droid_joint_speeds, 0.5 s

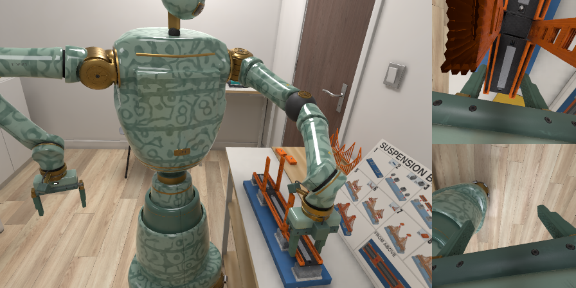R joints -6 101 -58 137 41 -47 85, 152 -398 790, 0 0 -100, 0 -100 0, 110. L joints 84 16 -95 48 113 -90 -136, 616 177 853, 0 0 -100, 26 97 0, 58. Torso joints 327. Base. Camera 965 -249 1376, -81 38 -44, 40 92 5

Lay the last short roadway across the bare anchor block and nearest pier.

[0.00, 0.00, 0.00, 0.00, 0.00, 0.00, 0.00, 0.00, -0.03, -0.02, 0.01, -0.05, -0.02, 0.03, -0.04, 0.50, 0.000, 0.000, 0.000, 0.000]
